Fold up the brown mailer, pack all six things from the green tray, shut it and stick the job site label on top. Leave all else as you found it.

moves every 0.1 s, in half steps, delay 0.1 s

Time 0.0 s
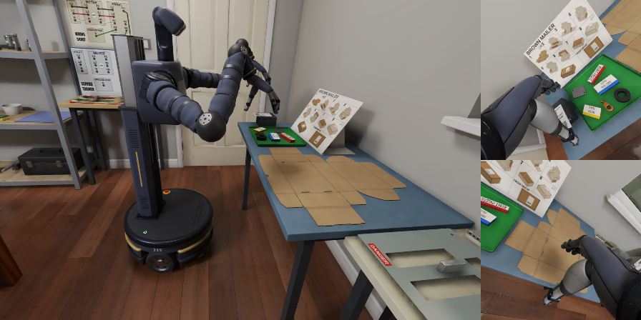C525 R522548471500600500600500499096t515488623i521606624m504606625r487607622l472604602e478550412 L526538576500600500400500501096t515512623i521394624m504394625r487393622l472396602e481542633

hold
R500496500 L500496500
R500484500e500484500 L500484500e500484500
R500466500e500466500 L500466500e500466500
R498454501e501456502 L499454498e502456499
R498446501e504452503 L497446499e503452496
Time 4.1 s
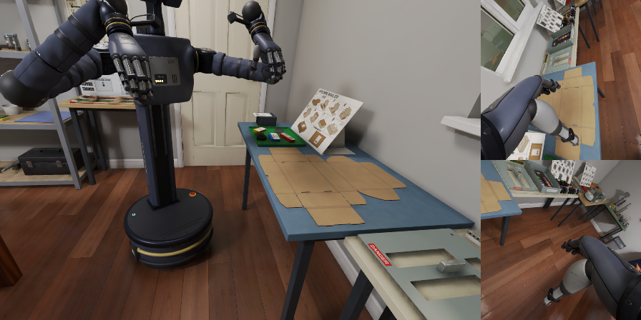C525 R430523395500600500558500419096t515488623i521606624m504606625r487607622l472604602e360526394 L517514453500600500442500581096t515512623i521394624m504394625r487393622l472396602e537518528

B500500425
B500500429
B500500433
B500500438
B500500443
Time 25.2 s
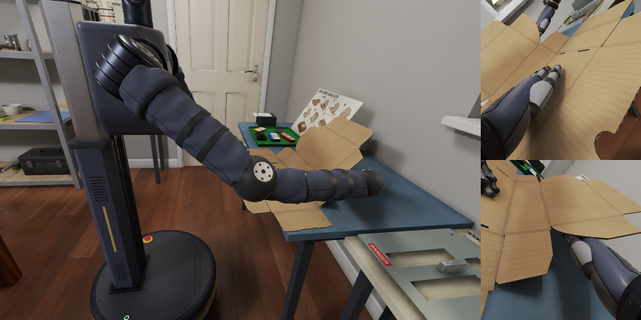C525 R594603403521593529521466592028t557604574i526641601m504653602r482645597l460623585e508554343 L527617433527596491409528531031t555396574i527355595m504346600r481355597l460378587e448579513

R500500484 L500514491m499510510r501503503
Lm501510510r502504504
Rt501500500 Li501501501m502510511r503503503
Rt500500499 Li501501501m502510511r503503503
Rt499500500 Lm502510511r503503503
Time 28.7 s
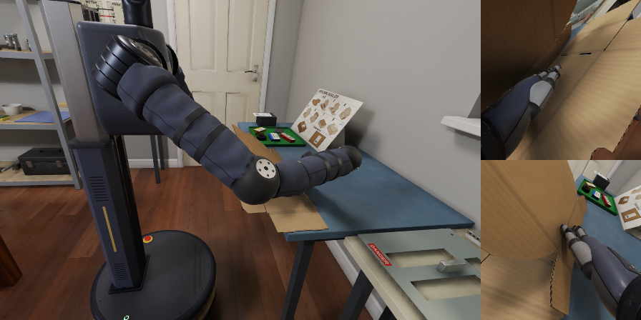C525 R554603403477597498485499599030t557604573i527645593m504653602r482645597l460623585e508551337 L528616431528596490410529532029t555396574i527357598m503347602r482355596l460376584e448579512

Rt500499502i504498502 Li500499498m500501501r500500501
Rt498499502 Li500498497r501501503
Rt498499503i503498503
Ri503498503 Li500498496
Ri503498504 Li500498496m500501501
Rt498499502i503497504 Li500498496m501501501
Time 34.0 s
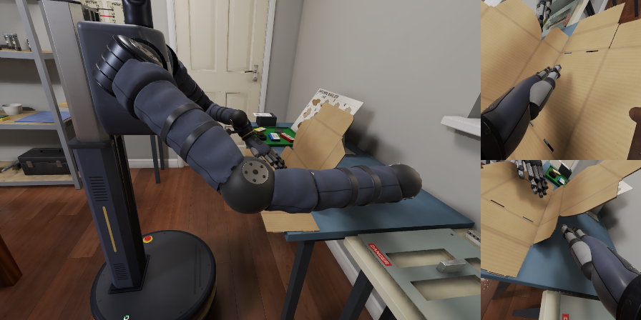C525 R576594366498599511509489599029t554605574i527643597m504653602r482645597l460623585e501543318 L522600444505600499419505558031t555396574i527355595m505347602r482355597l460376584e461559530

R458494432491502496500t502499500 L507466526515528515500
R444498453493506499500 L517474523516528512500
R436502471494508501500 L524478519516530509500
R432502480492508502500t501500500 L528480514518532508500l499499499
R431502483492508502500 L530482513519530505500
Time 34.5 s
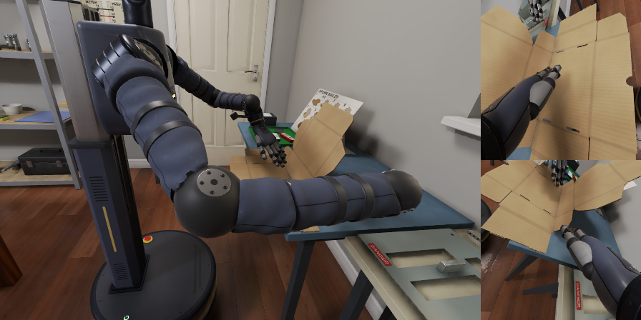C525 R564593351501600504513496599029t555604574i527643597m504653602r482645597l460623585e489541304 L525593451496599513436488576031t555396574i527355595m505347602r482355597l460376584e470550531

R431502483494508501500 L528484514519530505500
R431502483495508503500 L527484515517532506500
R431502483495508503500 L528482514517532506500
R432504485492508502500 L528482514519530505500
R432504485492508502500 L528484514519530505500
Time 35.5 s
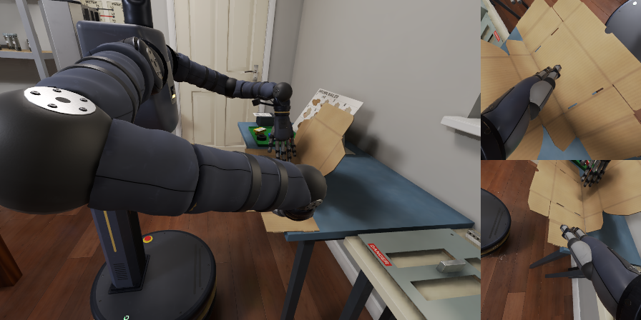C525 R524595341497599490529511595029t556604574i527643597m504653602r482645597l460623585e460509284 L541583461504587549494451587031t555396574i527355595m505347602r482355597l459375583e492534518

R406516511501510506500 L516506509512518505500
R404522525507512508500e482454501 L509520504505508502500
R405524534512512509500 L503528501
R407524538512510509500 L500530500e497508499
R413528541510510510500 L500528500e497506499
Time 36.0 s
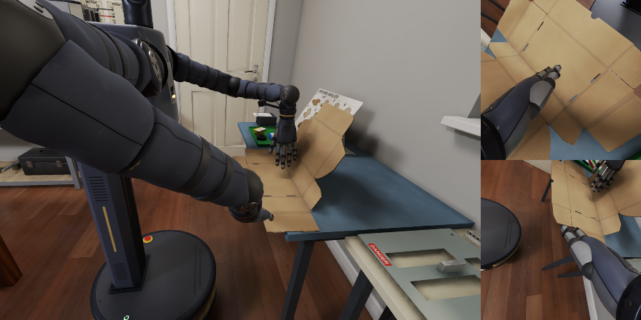C525 R501599346491599495538509592029t556604574i527643597m504653602r482645597l460623585e456497284 L545586462508583555505445583031t555396574i527355595m505347602r482355597l459375583e493534515

R428530547510512510500 L500522500
R445530553511512512500 L500518500
R459532559509512513500 L501516502
R470530558509512511500 L502520508
R474526553509510511500 L502524512
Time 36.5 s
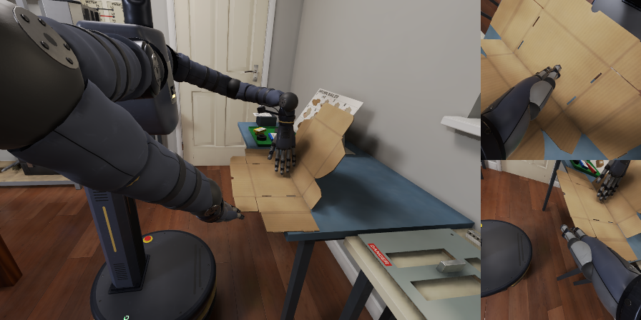C525 R482607360480598506547504588029t556604574i527643597m504653602r482645597l460623585e458504284 L545592463508584555504445583031t555396574i527355595m505347602r482355597l459375583e493536514

R479524562506508511500 L501522513
R488528577503506505500 L500516512m499501501
R501528589 L499514507l500501501
R510526588
R520518578500500500500 L499510503505500502500m499504505
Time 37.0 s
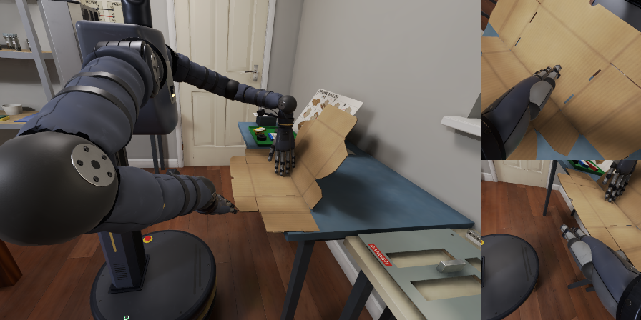C525 R478616382474596512552504585029t556604574i527643597m504653602r482645597l460623585e460535289 L545595465508585552504448585032t555396574i527355595m505344598r482355597l460376584e491538516

R529506564 Lm499505506l500501501
R532492549
R529476536500498496500 Lm500506507
R524460523497494490500r501500500l500500499 Lm500507508
R517442511496492489500 Lm502507508
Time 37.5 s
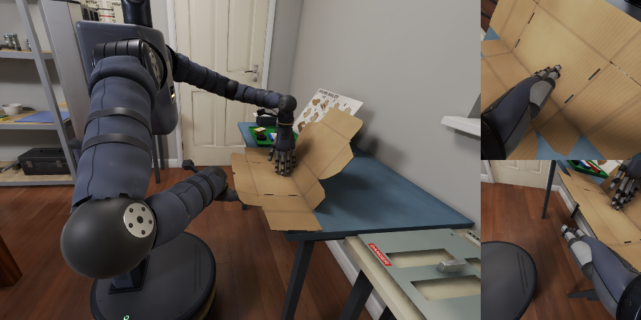C525 R484616396475596511552504585029t556604574i527643597m504653602r482645597l460623585e464547295 L545595465508586551504449586032t555396574i527355595m502344598r482355597l460377585e491538516

R519436501494490485500 Lm503508509
R526438497492486482500l501500501 L496518502
R537444498490482478500 Lm504509510
R549452498487482477500 Li500501501
R557460500486482478500l500501499 Lm505509510
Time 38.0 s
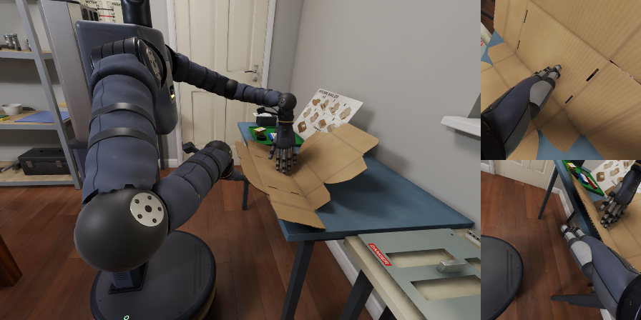C525 R490601396489599504544501590029t556604574i527643597m504653602r483645597l461622586e468543295 L546593465509587548503451587032t555396574i526355595m502345599r482355597l460377585e490537517

R562466505483484477500 Lm506509510
R567474506484488479500l499501498 Lm506510510
R572484506484488484500l497502497 Li502502502
R574494509485490490500 Lm508510510
R576506513487494493500l493507493 Li504503503m512509510
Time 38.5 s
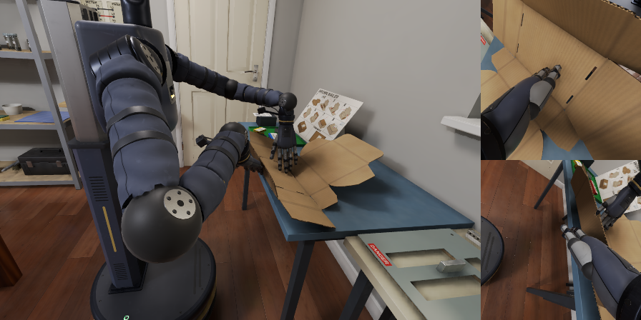C525 R506594396507599489533508594029t556604574i527643597m504653602r483645597l467616592e478546300 L547593464509588547501452588031t555396574i522354594m497346601r482355597l460377585e490538517

R570516514490498499500r497501499l492508492 Li507504504m515509510
R558522514492502502500r496502498l491510490 Li509504504m520508509
R542518513495502503500r495504496l490512487 Li509504504m524504505
R526506513r494505495l490512485 L480530502i508502502m526504505
Rr494505494l489513483 Li507501501m528500500
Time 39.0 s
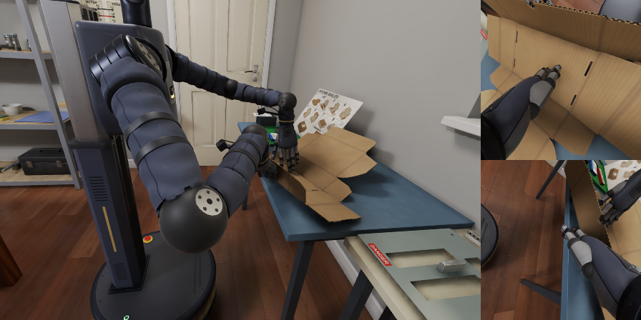C525 R519599397507598481531516594029t556604574i527643597m504653602r487641602l465614595e485550308 L547593465509587549497451587024t555396574i526359598m489355609r479355597l460377585e490537518

R514492508499500498500r493505494 Lm530502502
Rr493505494l490512484 L483530498m532497497
Rr492505493l491512483 Li505500501m533499499
Rr493506493l492513482 Lm535497497
Rr493506492l493514480 Lm537495494
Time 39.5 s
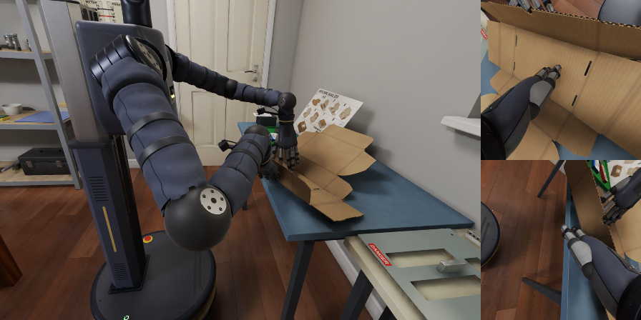C525 R519599397506598479531518593029t556604574i527643597m504653602r484643600l460617591e486550309 L548593465510587549497451587024t555396574i528359598m489356610r480354596l460377585e490537518

Rl494514479 Li504500500m539497495
Rl494514479 Lm540493490
Rr494505492l495514479 Lm540495493
Rr496505492 Li504500500m540492488
Li504500500m540494491
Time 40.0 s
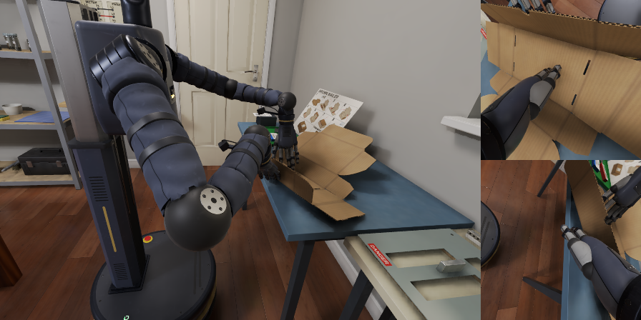C525 R519599396506598479531518593029t556604574i527643597m504653602r481645598l459621586e486550309 L548593465509587549496451587026t555396574i527357598m489354609r480354596l460377585e490537518

Rr497505492l495511481 Li505500500m539493487
L482530496i506500499m534497491
Rr498506491l495510482 Li505501500m530496491
Rr499506491l495509483 Lm535497491
Rl494508484 Li504500499m530496491
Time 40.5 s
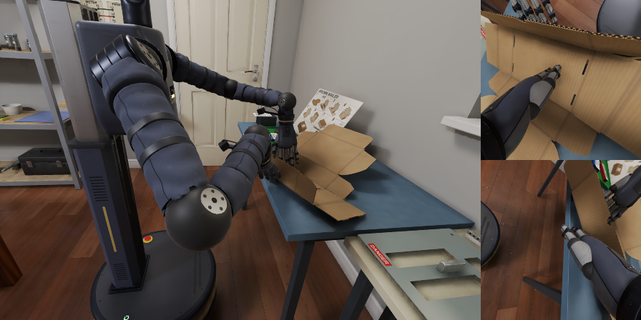C525 R519599397506598479531519593029t556604574i527643597m504653602r480643600l460627579e486551309 L547593465509587549497451587029t555396574i528357598m495347602r482355597l460377585e490538518

Rr499507489l495505488 Lm534497491
Rr498507489 Li501497496m526502495
Rr502501498l498501498 Li497497496m510502497
Rr502500500l498500500 Li498498497m505501498
Rr502499501l498499502 Li497498498m503502498
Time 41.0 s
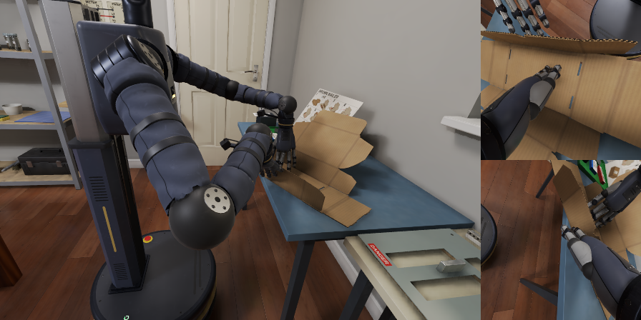C525 R521598398507598480531517594029t556604574i527643597m504653602r480648594l457632570e487551309 L546595465508585552502448585030t555396574i531359600m523344596r482355597l460377585e491538516

Rl499498504 Lm501502498
Rl499497505 Li498498497m499501499
Rr500501498l500497505 Li499497497m498499496
Rr500501498l500497505 Lm497502503
Rl500496505 Li500497496m496502504
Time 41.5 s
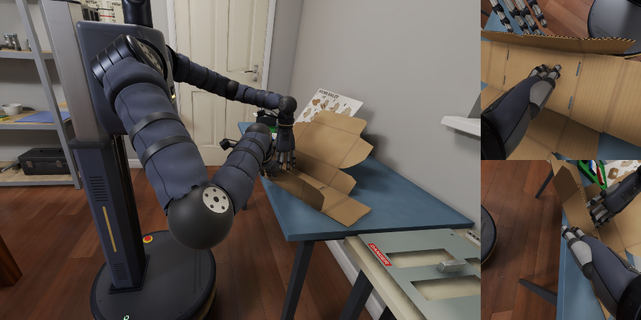C525 R521598398508598480531516594029t556604574i527643597m504653602r483644599l457629576e487550309 L545596465508585553503447585030t555396574i527359600m520343592r482355597l460377585e491538516

Rl500496506 Lm496504507
Rl500496505 Lm495503506
Rl500497503 Li500498498m494503506
R487492498503500501500l500497503 Li500497496m493503507
R465476494506500499500 Li500498498m492503507
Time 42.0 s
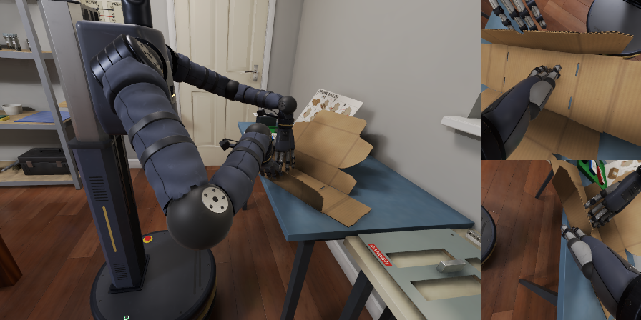C525 R520598398508598481531516594029t556604574i527643597m504653602r483643601l459622585e486550308 L545596465508585552505447585031t555396574i527357598m516343594r482355597l460377585e491538516

R446466489510502497500l500500501 Li500498498m491504508
R437470485512504500500 Li500501501m491505508
R444464469509508511500r499503497l501501500 Li500501501m490505508
R461446446503510526500r499503496l501501499 Lm490506509
R479442425499510528500r499503496 Li500501500m489506508
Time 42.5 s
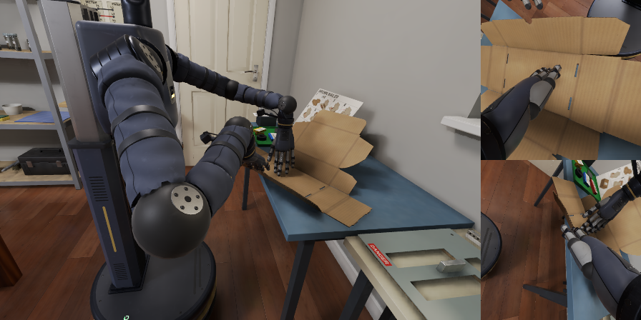C525 R505588392503599488534510593029t556604574i527643597m504653602r483644599l459622586e477539296 L545595465508585552506448585031t555396574i527358599m512343597r482355597l460377585e491538516

R490458407497510520500l501501499 Lm489508510
R496476397495510512500r501500500 Li500501500m488508510
R497490392496512505500r500499501 Li500496495m488509510
R496504393494518501500 Lm488509509
R489520397491524500500e430380493 Lm487510510
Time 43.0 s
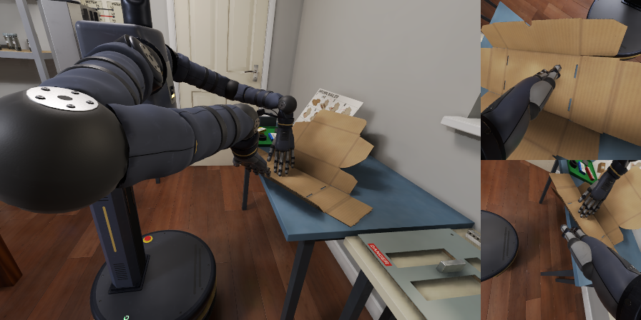C525 R502580369490599487541516590029t556604574i527643597m504653602r482645597l460623585e462512285 L545595464508586551506448585028t555396574i526362603m508345600r482355597l460377585e491538516

R489522422493520499500e452422504 Lm489509508
R496512463496510500500 Lm491508508
R501504493
Lm494508508
R503500501 Lm495508508
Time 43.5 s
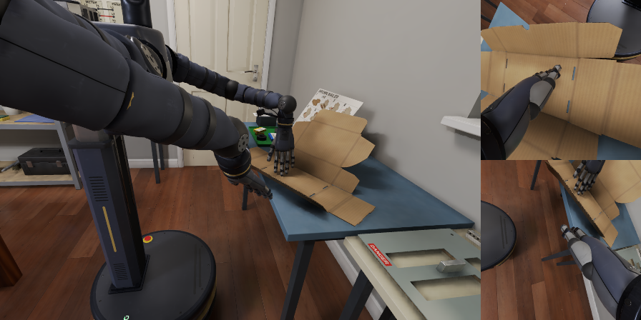C525 R499583352488598483553520583029t556604574i527643597m504653602r482645598l460623585e451494284 L545595464508586551506449586029t555396574i526359601m501346601r482355597l460377585e491538516

Lm496508507
hold
Lm497509508
Lm498509509
R505502502 Lm498509509
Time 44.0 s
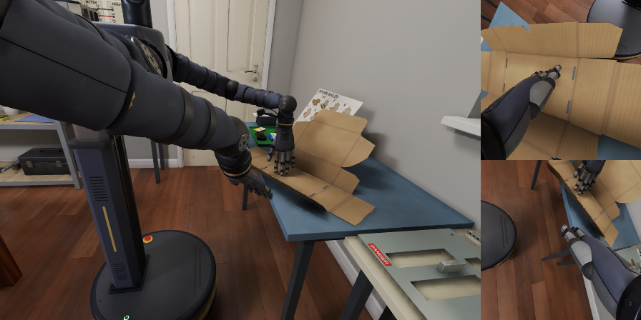C525 R499583352488598483553520583029t556604574i527643597m504653602r482645598l460623585e451494284 L545595464508586551506449586029t555396574i526359601m501346600r482355597l460377585e491538516

Li500501500m499508508
Li501497496m499508509
Lm499508509
hold
R503498501 L501506506m499509510
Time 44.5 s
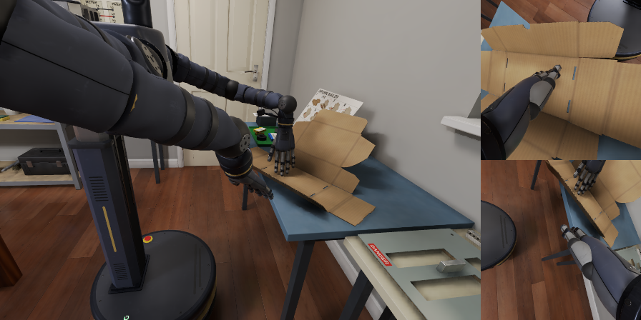C525 R500583352488598483553520583029t556604574i527643597m504653602r482645598l460623585e451494284 L545595464508586551505449586028t555396574i527360601m503346601r482355597l460377585e491538516

R510480501 L497484511i500497496m499510510
R525464504498502501500 L492464518510496501500m500510510
R556468510496506502500 L478466535507494501500i500501500m501504503
R588480515495508503500 L466478553503492501500i500497496m502494494
R605488517494510506500 L461488562502490504500m502492492
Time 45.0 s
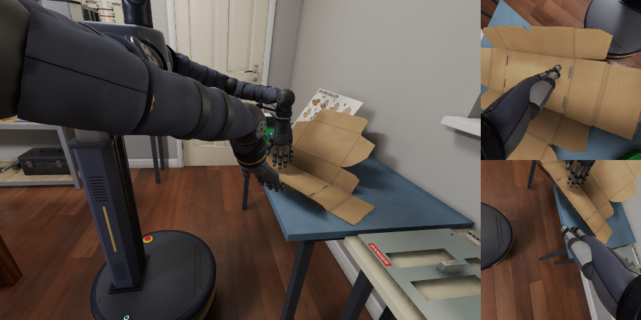C525 R512577354486597482555523580029t556604574i527643597m504653602r482645598l460623585e457504284 L540589472506584554502446584024t555396574i526361603m503354609r482355597l460377585e487535523

R608490518494510506500 L462490564502490504500
R605490517493510504500 L462492564503490501500m501496496e458484553
R604488515490510503500e590582551 L461490565501490502500i500501500
R605486517490510503500 L458488564501490502500i501497496m500499499
R606488519493510504500 L460490563502492504500
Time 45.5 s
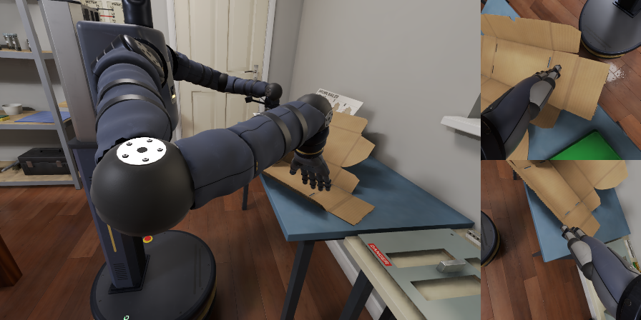C525 R538574358480595478561530573029t556604574i527643597m504653602r482645598l460623585e477527292 L531586488500583555496445583028t555396574i526361602m504346602r482355597l460377585e478532535

R606492519493510504500 L462492564502492504500
R606494522492510502500 L466492562501490502500
R599502534492510502500 L476494559501490502500i500497496
R592512547494512501500 L488496557501492502500i500501500
R584524561495512503500 L503500551501492502500i500497496
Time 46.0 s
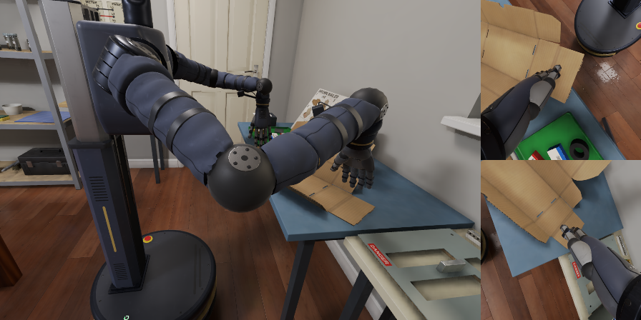C525 R565572365472593475566537565029t556604574i527643597m504653602r482645598l460623585e500536312 L522584505494583556490444582028t555396574i527359600m504347602r482355597l460377585e464529546

R575532570496512502500 L514502545500492500500i500497496
R568536574496512500500 L520504539500494500500
R566538573495512498500 L521504541500494500500
R564546570497510499500 L525506541500494500500
R563556564497506499500 L528512539
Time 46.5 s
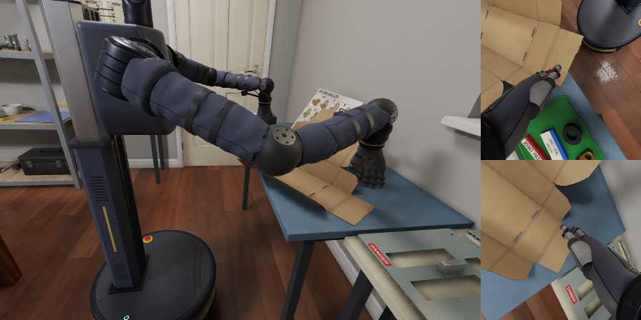C525 R585581385466591475572542556029t556604574i527643597m504653602r482645598l460623585e516536339 L526585517490583555485444581028t555396574i526360601m504347602r482355597l460377585e461528548

R551562547498504496500 L529520532
R536564528 L524528523
R518556508 L513532511
R503540496 L499530498
R489522483 L486518487
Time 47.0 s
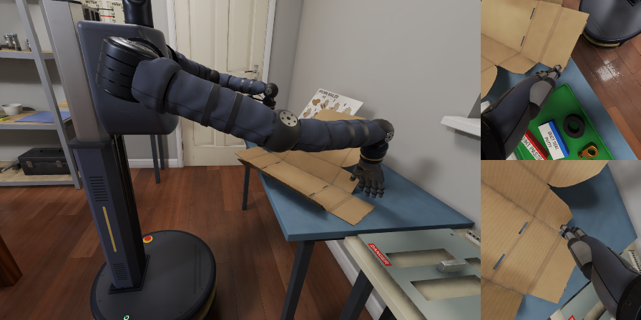C525 R594597394465591475573543553029t556604574i527643597m504653602r482645598l460623585e521535362 L531593523489583555484444581028t555396574i526360601m504347602r482355597l460377585e464531546

R475508475 L480506481
R462502468500504500500m500499501e481526424 L490500490
R451502465500506500500 L506498499
R449502466501508502500m500499500 L516498505500502500500
R449500466501510502500 L519500505500504500500
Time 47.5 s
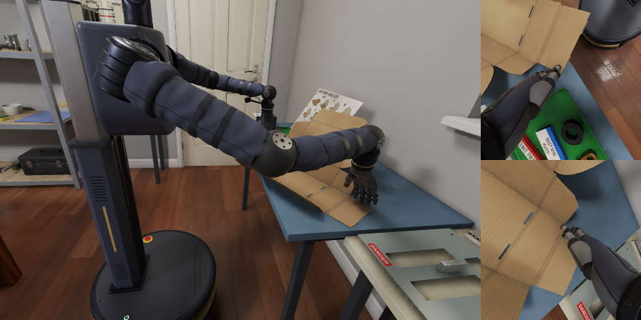C525 R585598387466591476575541551029t556604574i527643597m504654602r482645598l460623585e516541347 L530593521490583555485444581028t555396574i526360601m504347602r482355597l460377585e463531546

R449500469499508503500 L519500505
R447500470499508503500 L521498505500502500500
R446500473501508502500 L520498503500504500500
R446500473500508500500 L521500500
R447500474498508501500m501499502 L521500500500502500500e518494490
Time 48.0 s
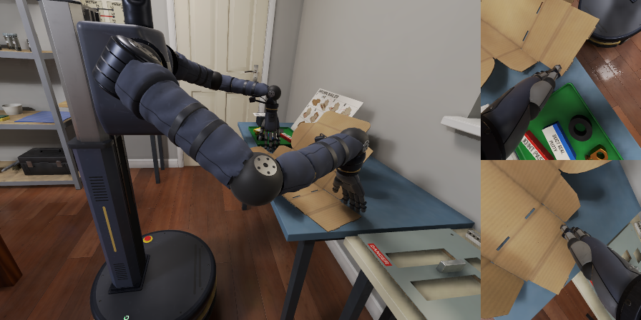C525 R570598379464591479579541545029t556604574i527643597m504654601r482645598l460623585e507546329 L536593523491583556487444582028t555396574i526360601m504347602r482355597l460377585e467532543

R445500475499510503500 L520500498500504500500
R444502476501510502500 L520500498
R444502476501508502500 L520500496500502500500
R443502479499508503500m499498502e467492457 L521500493500504500500
R444502481499508503500 L518500492
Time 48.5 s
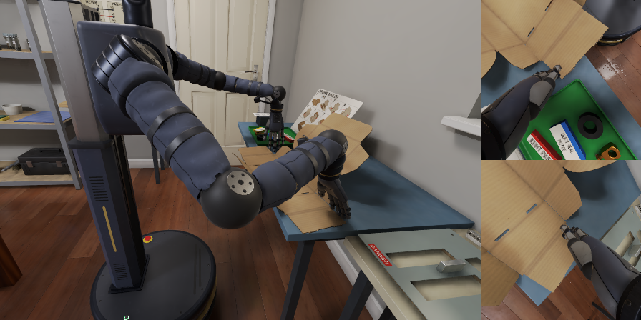C525 R553598372463591483583541538030t556604574i527643597m505654601r482645598l460623585e495546314 L542593522493583556490444582028t555396574i526359601m504347602r482355597l460377585e473531539

R444500481499508503500m499498502 L518500492
R446500482501508502500 L519500494501502497500
R466500489m499498502
R489500497 L504498498500502500500
R501500502499500503500 L500500500i500501500
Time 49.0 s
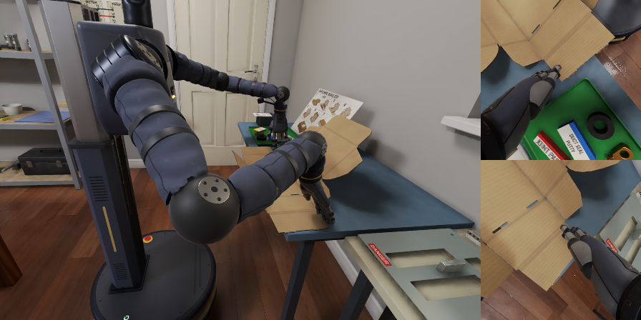C525 R543598369462591485585541534029t556604574i527643597m504653602r482645598l460623585e488545306 L546593520494583556490444582028t555396574i526359601m504347602r482355597l460377585e476531537

Rm500499502 Li501497496
Rm500499502
R499496498m501500501 L500496500
R499472498m501500500 L500476500
R494446494500498500500 L498456496
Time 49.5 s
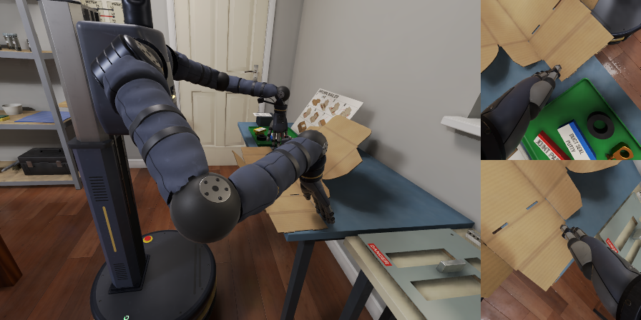C525 R543597369461591485584542534029t556604574i527643597m504653604r482645598l460623585e489545307 L546593520494583556491444582028t555396574i527359601m504347602r482355597l460377585e476531537

R475446475503486496500m500501498 L486458483500502500500i500501500
R452462455505474493500 L474474466498504501500i500497496
R440478442506468490500 L470486457498506501500
R435486436508466489500 L469494453498508501500
R433492437509464491500 L470498450498508501500
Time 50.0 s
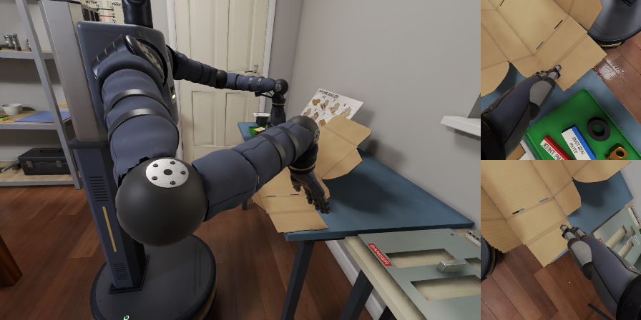C525 R531586356472594481577534554029t556604574i527643597m504653602r482645598l460623585e474529291 L540585511497583555495445583028t555396574i526359601m504347602r482355597l460377585e474529539

R431494442510466492500 L475498443497506499500
R426504454512470493500 L488500424500506500500i500501500e520504482
R422514466513474495500 L501502406500508500500i500497496e540506464
R423522476512478498500 L513504395500508500500e551508451
R428524485512480498500 L519506394500506500500
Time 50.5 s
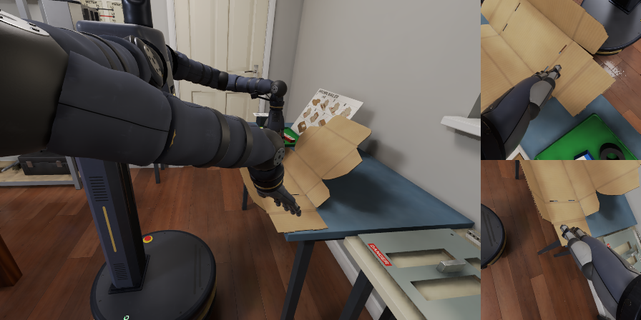C525 R513588346483597484562523575029t556604574i527643597m504653602r482645598l460623585e458504284 L537585492500584555500445584028t555396574i526360602m504347602r482355597l460377585e478531536

R429526491513482499500 L522506394501506502500
R428526494513484499500 L521506397502506499500i500501500
R428532506516484500500 L518512408502506499500i501497497
R429538525517486502500 L512520427i500501500
R439540550515490503500 L507530459i501496495
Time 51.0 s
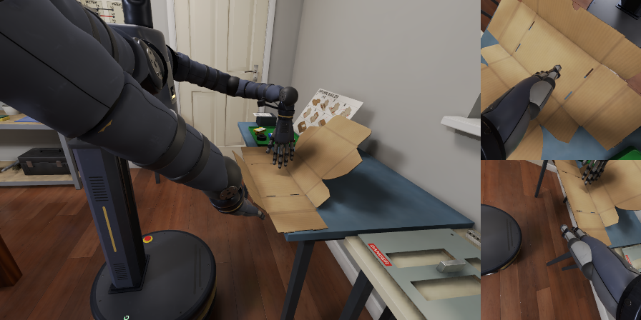C525 R493596346486599494549512587029t556604574i527643597m504653602r482645598l460623585e452490285 L543587465503583556505444582028t555396574i526360601m504347602r482355597l460377585e492534517

R449538569514494504500 L503534489499502498500
R466526578512498505500 L502528504
R481514577508500502500 L499522507
R490508569505502502500 L500524512
R497506568 L498532517i500497496
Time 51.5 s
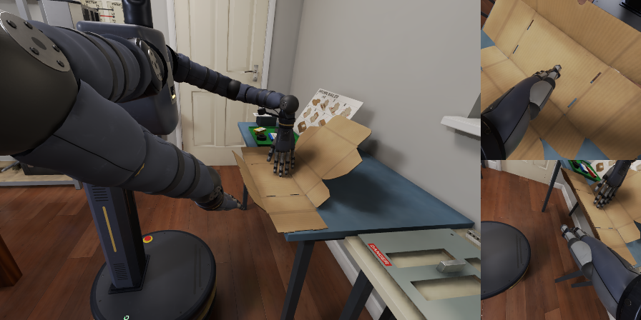C525 R483603365483599504545504589029t556604574i527643597m504653602r482645598l460623585e456503284 L543594462504583555505445583029t555396574i527360601m505346600r482355597l460377585e493537513

R503510580503500501500 L499532514m499502503
R509512595 Lm499503504
R515510601e545622537
R517504598498500496500e548614546 L499520503m498505507
R529482564498494492500 Lm498506507
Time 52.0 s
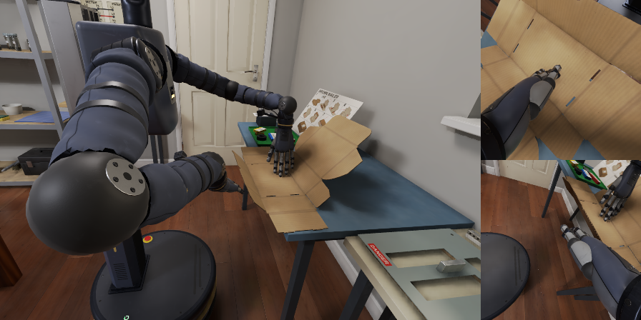C525 R484605389483598506545503589029t556604574i527643597m504653602r482645598l460623585e465530289 L544596464505586551505449586031t555396574i526360601m506342596r482355597l460377585e491539516

R541462525496488489500 Lm498507508
R550458507494486485500 Lm497508509
R555460504492486482500 Lm497508510
R559466504488488479500 Lm497511513
R562474505486490478500l498501498 L497520504m497511513
